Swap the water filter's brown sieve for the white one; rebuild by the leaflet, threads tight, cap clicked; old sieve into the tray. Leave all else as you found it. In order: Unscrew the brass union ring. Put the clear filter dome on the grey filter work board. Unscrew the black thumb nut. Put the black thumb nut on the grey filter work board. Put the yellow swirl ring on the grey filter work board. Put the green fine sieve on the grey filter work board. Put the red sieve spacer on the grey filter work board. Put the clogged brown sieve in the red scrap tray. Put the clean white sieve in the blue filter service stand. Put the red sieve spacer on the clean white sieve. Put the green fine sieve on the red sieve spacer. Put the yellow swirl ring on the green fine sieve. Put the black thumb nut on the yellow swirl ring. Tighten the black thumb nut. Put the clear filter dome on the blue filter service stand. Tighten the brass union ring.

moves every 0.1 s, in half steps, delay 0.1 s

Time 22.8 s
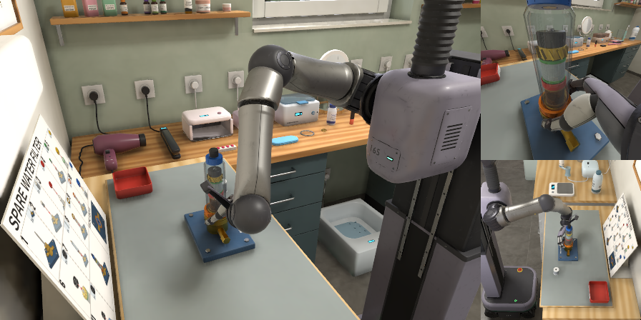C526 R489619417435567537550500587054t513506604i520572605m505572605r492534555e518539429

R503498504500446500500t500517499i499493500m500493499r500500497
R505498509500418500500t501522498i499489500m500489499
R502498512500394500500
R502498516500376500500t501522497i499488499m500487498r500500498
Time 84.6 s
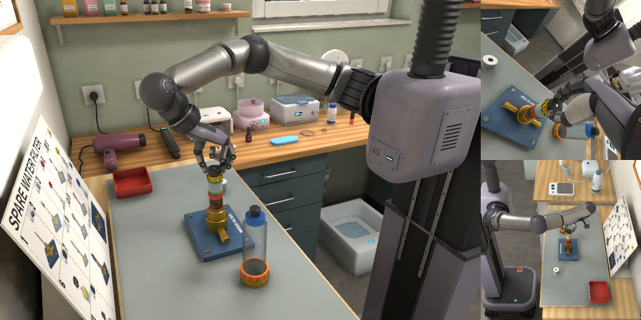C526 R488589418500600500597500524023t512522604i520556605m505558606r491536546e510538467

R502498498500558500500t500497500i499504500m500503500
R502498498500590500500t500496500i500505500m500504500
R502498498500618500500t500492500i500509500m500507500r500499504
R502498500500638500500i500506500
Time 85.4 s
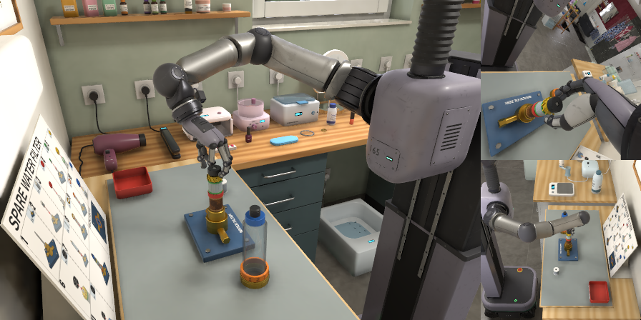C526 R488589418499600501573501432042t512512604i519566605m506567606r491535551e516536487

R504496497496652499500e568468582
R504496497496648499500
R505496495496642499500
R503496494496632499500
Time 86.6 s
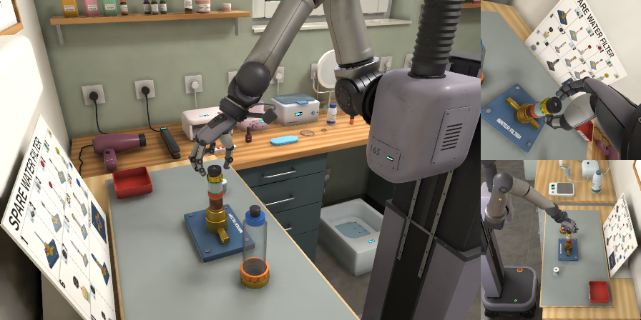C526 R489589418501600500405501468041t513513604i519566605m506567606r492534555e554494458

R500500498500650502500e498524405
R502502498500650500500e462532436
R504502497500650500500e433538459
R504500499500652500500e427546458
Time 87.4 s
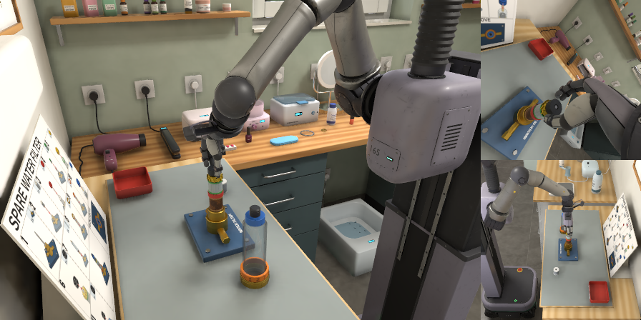C526 R488588418499600499470501595041t513513604i519566605m506567606r492534555e546503434

R504498499502598498500e453542486
R504498501502562500500
R504498501500532500500
hold
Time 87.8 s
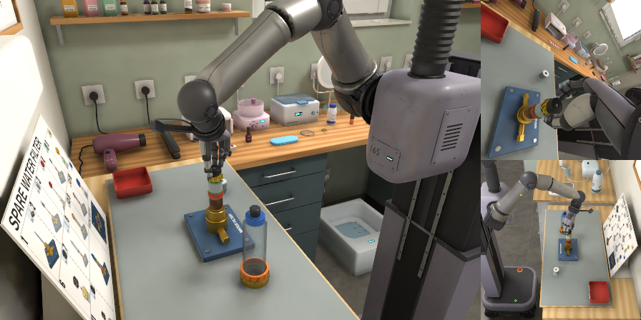C526 R488589417500600500528500596041t513513604i519566605m506567606r492534555e539510430

hold
hold
R500498498500498500500t500502500i500498500m500498499
R502498498500496500500t500510500i500490500m500489499
R502498498500490500500t500512500i500488500m500487500
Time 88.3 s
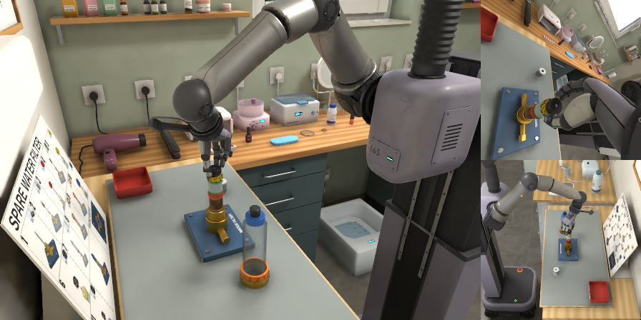C526 R488589417500600500533500594040t513513604i519565605m506566605r492534555e538511430

R502500498500484500500t500511500i500488500m500488500
R502500500500466500500t500502500i500499500m499500500
R502500498500446500500t500508498i500497499m499497498r500500499
R500500500500412500500t501517494i499494497m499494496r500500497e536464519
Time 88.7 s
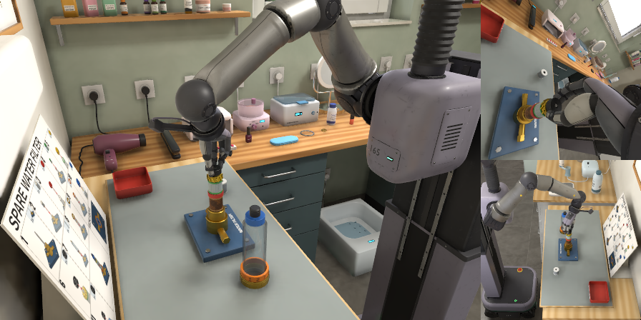C526 R488588418500600500526500597024t513520605i520556606m506557606r492534555e539510430

R502498500502384500500t500513496i499495498m500495497e536452545
R502498500500364500500t500514496i499492498m500492498
R502496500500354500500t500516496i499492498m500492498r500500498e542444576
R502496500500350500500t500519495i499491498m500491498r500500498
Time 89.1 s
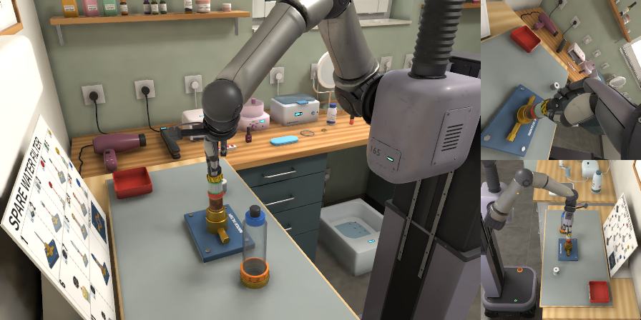C526 R488589417500600500475500597022t514522604i519556605m505557604r492534552e544504435

R502496500500348500500t500522494i499491498m500491497r500500498e538454594
R502498500500346500500t500522493r500500498
R502498500500346500500r500500498e515474615
R502498500500348500500r500500498
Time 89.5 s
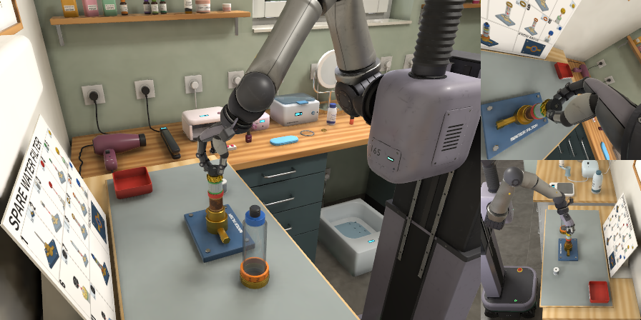C526 R488589417500600500413500550021t514521605i519555605m505555605r492534550e550497447

R504498501498350500500
R502498500498360500500
R502498502498370502500t499521493i499491497r499501499
R500498500498380502500
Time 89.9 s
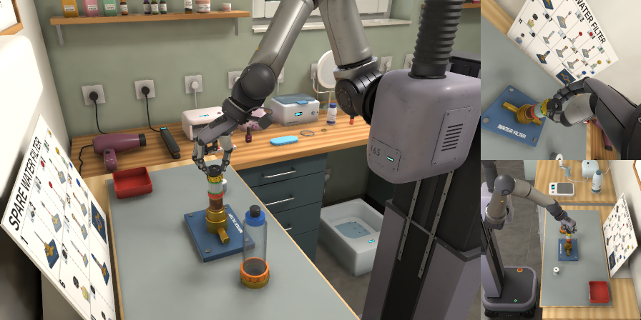C526 R489588417501600500404501473021t514522604i520555605m505556605r492534548e548496467

R500498500498386502500
R500498500498388502500t499519494i499491497r500501499
R498498502498384502500t500515495i499494498m500493497
R498498502498378502500t500518495i499493498m500492497
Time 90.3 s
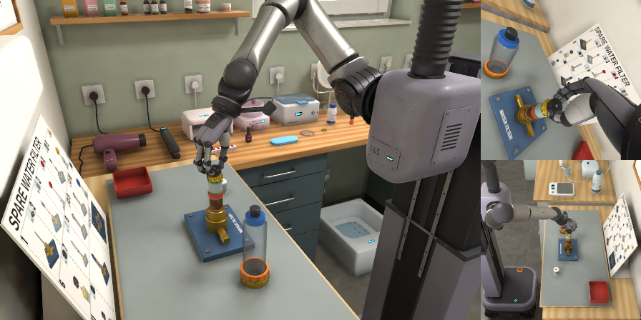C526 R489588417501600500438501422021t513522604i520555605m505556605r491535547e536513494

R498498502498370500500t500521493i499491497m500490496
R498498502498360500500
R498498500498354500500
R498498500496348497500
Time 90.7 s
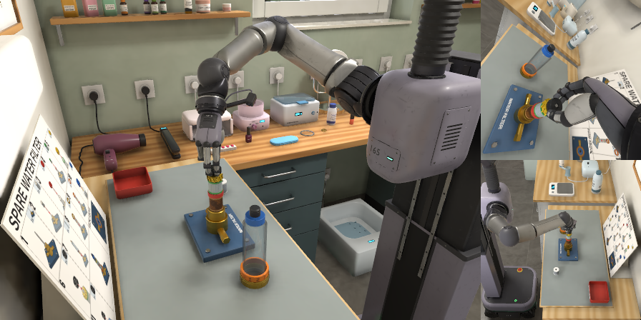C526 R489588417500600501498501400021t513522604i520556605m505557605r491536547e526532501

R500498498496346497500
R500498498498346498500
R501498496498346498500e447516380
R501498496500348498500
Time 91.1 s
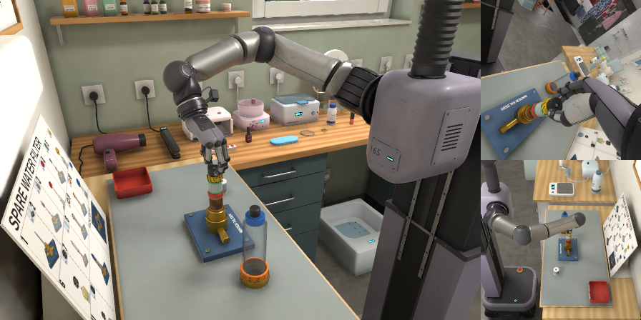C526 R488588418499600500570501429021t513523604i520557605m505558605r491536547e516537489

R501498496500354498500
R503498496502374498500
R503498496502400498500
R503498496502438500500
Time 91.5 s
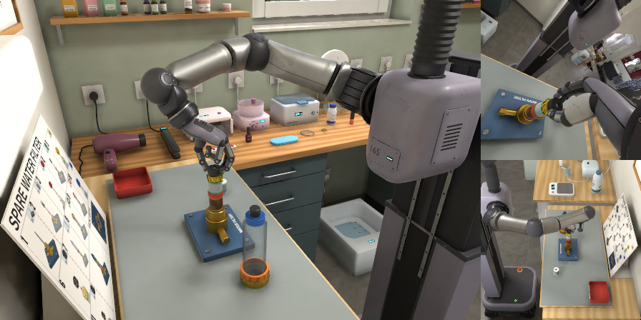C526 R488588418500600499600500497021t512523604i520556605m505558605r491536547e511538472

R503498496502468500500
Rt500517495m500489496
Rt500512496i498492498m500491497
hold
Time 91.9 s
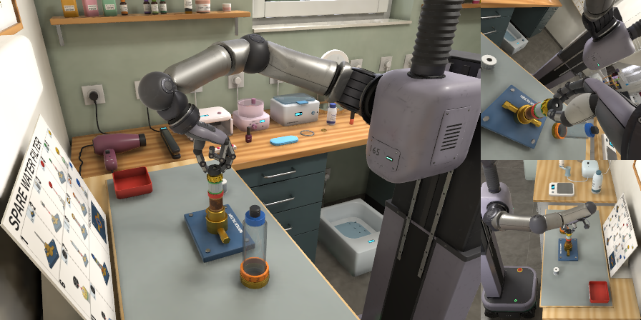C526 R488588418500600500597500523021t512523604i520556605m505558605r491536547e510538467

Rt500513496
Rt500508498i500495499m500495498
R503498496500506500500t500502500i500499500m500499500
R503498496500516500500t500499500i500501500m500501500
R502498498500538500500t500498500i500503500m500503500
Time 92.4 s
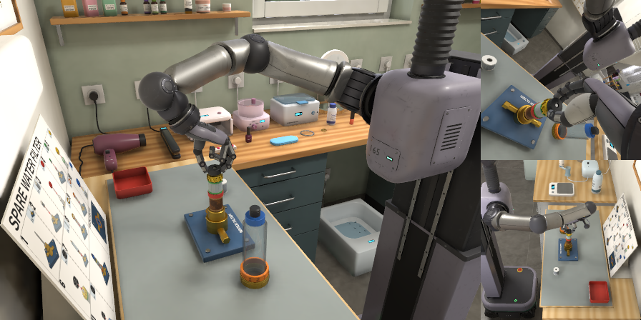C526 R488588418500600500597500523024t513521604i520557605m506558605r491536547e510538467

R502498498500568500500t500497500i500504500m500504500
R502498498500602500500t500494500i500506500m500506500r500499501
R502498500500630500500t500492500i500508500m500506500r500499504
R502498500500646500500t500494500i500505500
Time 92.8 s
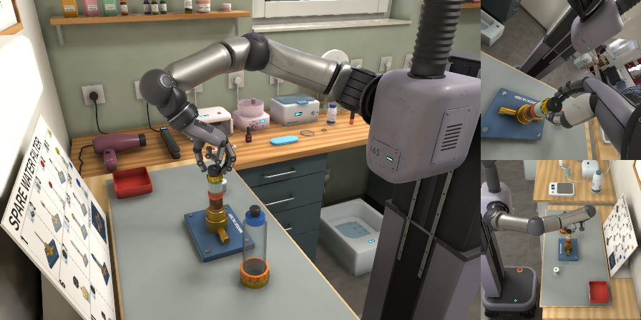C526 R488588417500600500599500487033t512517604i520562605m506563606r491535547e511538472

R504498501500654500500r500499505
R504498499498656500500r500499505
R504496497498656500500
R504496497496656499500r500500503e570474596
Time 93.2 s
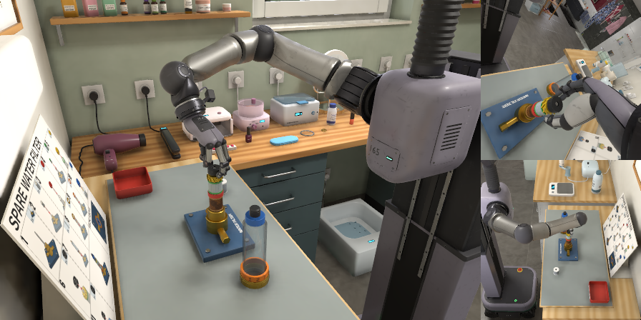C526 R488589418499600501559502419041t512513604i520566605m506566605r491534553e517535489

R504496497496654499500
R505496495496648499500
R505496495496642499500
R505496495496630501500
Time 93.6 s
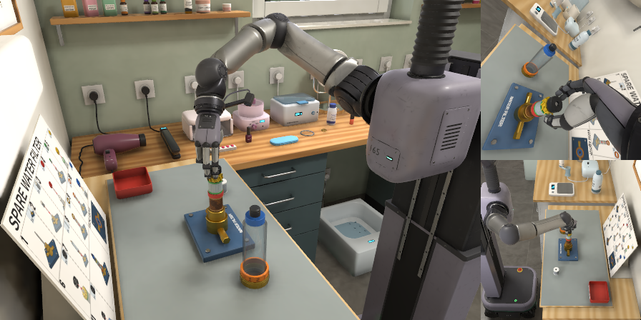C526 R488589418500600502482502402041t512513604i520566605m506567605r491534555e527529501

R502496498496620501500e596334371
R500494502496614501500e603346330
R499494504496612501500e607376304
R500496502498612502500e606412294
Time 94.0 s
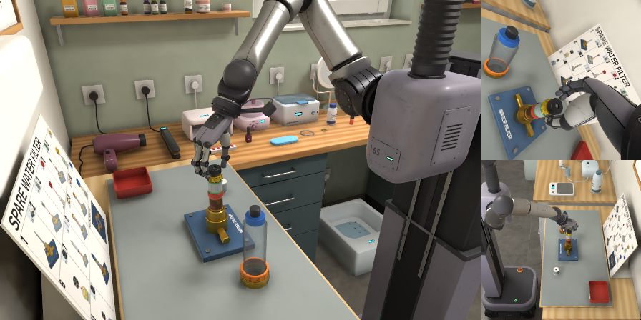C526 R489589417500600501427501432041t512513604i520566605m506567605r491534555e540505485

R500498500498618502500
R500498498498632502500
R498498498500644502500e548504353
R500498498500652502500e515518383
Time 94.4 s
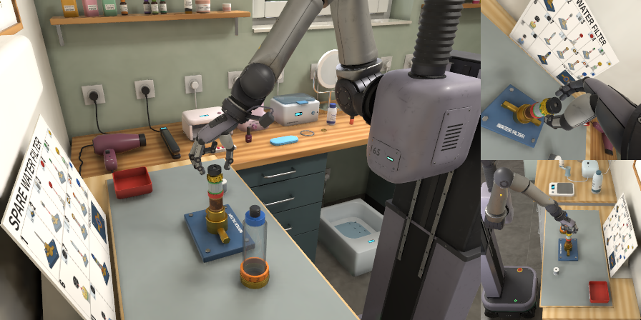C526 R488588418500600500401500488041t512513604i520566605m506567605r491534555e555494456

R502502498500654500500e477530416
R504502497500656500500e448538439
R506502497500656500500e432546447
R506500497502656500500e419552459
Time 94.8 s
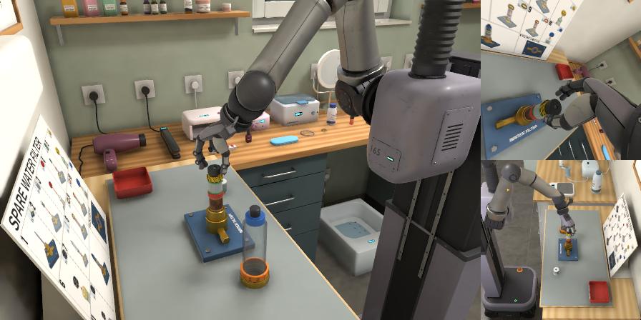C526 R488588418500600499424500565041t512513604i520566605m506567605r491534555e555497440

R506500499502648498500
R504500499502628498500
R504500501502598498500
R504498499502560500500e469526488
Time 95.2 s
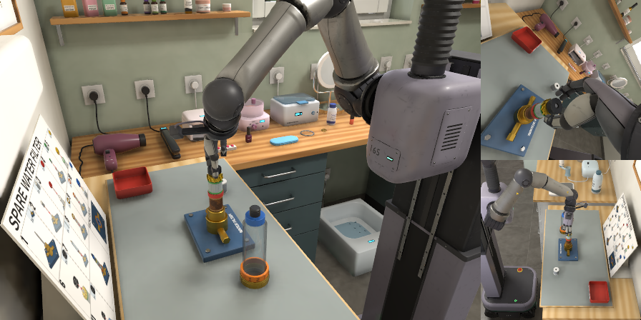C526 R488588417500600500490500599041t512513604i520566605m506567605r491534555e544505434

hold
R502498500
hold
hold
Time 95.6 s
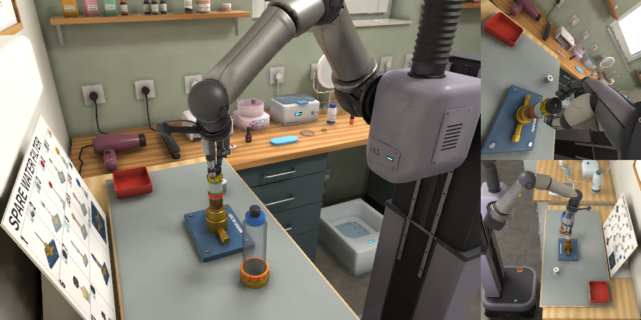C526 R488588417500600500509500600041t512513604i520566605m506567605r491534555e540508432

hold
R502498500498498500500t500507500i500493500m500493500
R502498500498496500500t500512500i500488500m500488500
R502498500498490500500i500488500m500487500
R502498500500484500500t500509500i500494500m499494500
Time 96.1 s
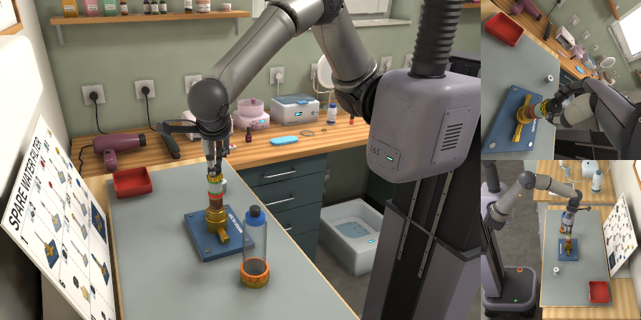C526 R488588417500600500508500600026t512520604i520558606m506559606r491534555e540508433

R502500500500466500500t500500499i500498499m499499499
R502500498500446500500t501508498i499495499m499496498r500500499
R502500500500412500500t501516495i498491497m500492496r500500497
R502498500500382500500t501521493i498489497m500490496e544454546
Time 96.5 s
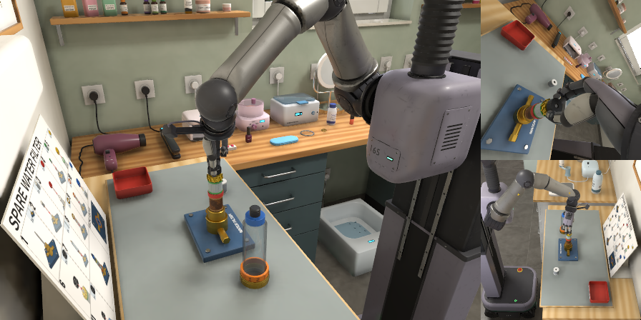C526 R488588418500600500489500599023t513520604i520556606m505556605r491534555e542506433

R502498500500358500500
R502498500500348500500t501521493m500490497r500500498e543452584
R502498500500344500500r500500498
R502498500500344500500m500491497r500500498e522468610
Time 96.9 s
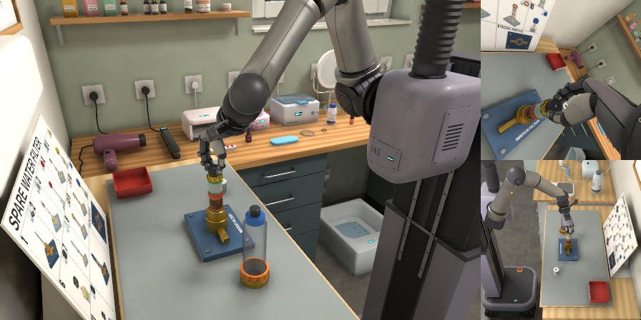C526 R488588417500600500426500568021t513521604i520554605m505555605r491534552e549499441

R502498500500342500500
R504498501500344500500t499521493r500501498e485496641
R504498501500354500500
R504498501500366500500
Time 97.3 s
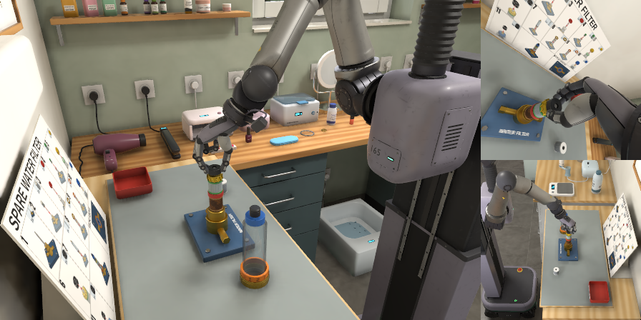C526 R488588417501600500400501492021t514521604i520555605m505555605r491535550e551495458

R502498500500378502500r500501498
R502498500498384502500
R500498500498386502500e408658679
R500498502498384500500
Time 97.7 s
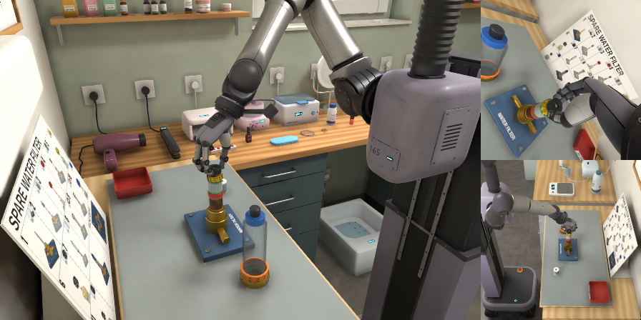C526 R489588417501600501426501432021t512522604i520555605m505556605r491536548e541503483

R500498502498380500500
R500498502500372500500
R498498502498362500500
R498498502498352500500
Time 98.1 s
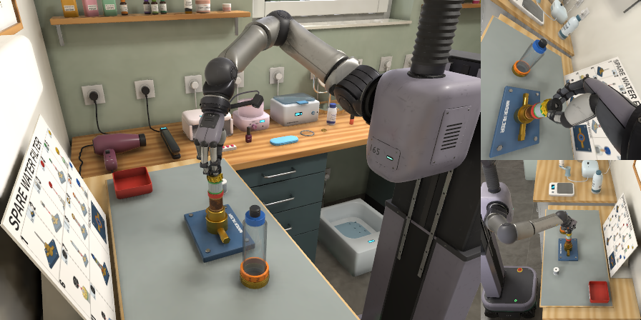C526 R489588417500600502490502401021t512522604i520555605m505556605r491536547e527531502

R498498502496346499500
R500498500496342499500
R500498498496342497500t499519494i498488496m500489495e436524391
R500498498498342498500
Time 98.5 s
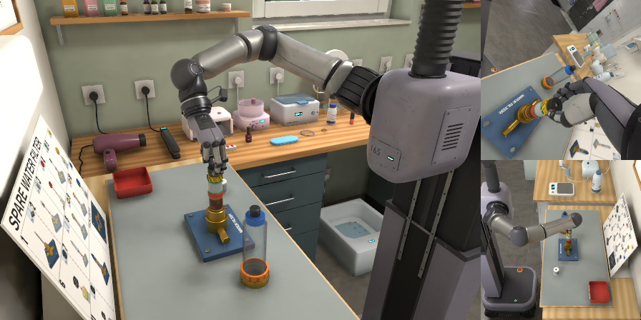C526 R489588418499600501556501417021t513523604i520556606m505557606r491536547e519536495

R500498498500342498500
R501498496500346498500
R501498496502364498500
R501498496502392500500
